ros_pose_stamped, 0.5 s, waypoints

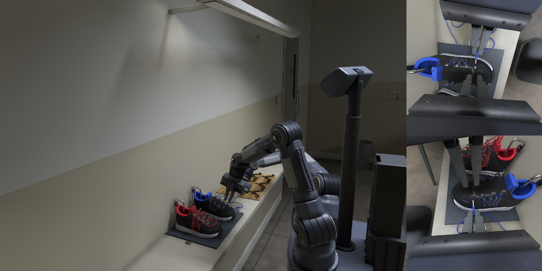R 495 -71 67, 25 68 -69, 95 -2 32, 4. L 482 -3 107, 33 -5 -94, -94 -3 -33, 12. Base. Camera -37 1133 719, 48 -85 -23, -87 -48 -4
right_pose: {position: {x: 0.4954, y: -0.0712, z: 0.0669}, orientation: {x: -0.614, y: -0.684, z: -0.366, w: 0.147}}
right_gripper: {position: 0.0040}
left_pose: {position: {x: 0.4822, y: -0.0032, z: 0.1068}, orientation: {x: -0.705, y: 0.689, z: -0.137, w: 0.101}}
left_gripper: {position: 0.0121}
base: {forward: 0.0000, left: 0.0000, turn_left: 0.000}

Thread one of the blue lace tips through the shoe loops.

right_pose: {position: {x: 0.4961, y: -0.0687, z: 0.0649}, orientation: {x: -0.602, y: -0.694, z: -0.369, w: 0.141}}
right_gripper: {position: 0.0000}
left_pose: {position: {x: 0.4828, y: -0.0045, z: 0.1034}, orientation: {x: -0.694, y: 0.698, z: -0.140, w: 0.109}}
base: {forward: 0.0000, left: -0.0003, turn_left: 0.000}
